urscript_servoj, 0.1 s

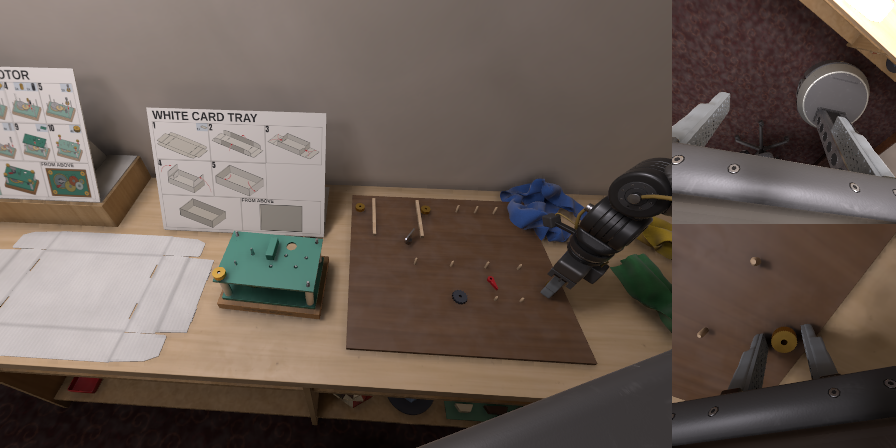R joints 101 82 -131 101 -59 -4 -95, 342 -588 25, 0 0 -100, 38 -92 0, 37. L joints 4 124 5 139 -68 28 144, 295 459 312, 0 0 -100, 0 -100 0, 110. Torso joints 751. Base. Head -17 48. Camera 125 -23 645, 64 -19 -75, -29 -96 0
servoj([1.7598, 1.4367, -2.2949, 1.7686, -1.0370, -0.0778, -1.6596]) # right
rq_move(168) # right
servoj([0.0728, 2.1571, 0.0795, 2.4249, -1.1940, 0.4857, 2.5218]) # left
rq_move(0) # left
set_torso([0.751])
set_base([0.000, 0.000, 0.0000])
set_head([-0.2945, 0.8420])

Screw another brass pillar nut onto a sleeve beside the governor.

rq_move(254) # right
set_base([0.000, 0.000, 0.0003])
set_head([-0.2955, 0.8423])
